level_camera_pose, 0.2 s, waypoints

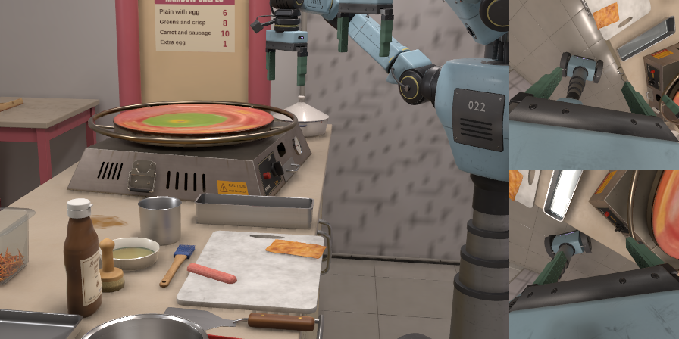R 82 231 1790, 0 100 0, -60 0 80, 110. L 230 128 1483, 0 100 0, -60 0 80, 110. Camera 570, 0 26 97, 100 -1 0
R520558697500600500440500580110 L558532621500600500440500580110

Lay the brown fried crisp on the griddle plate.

hold
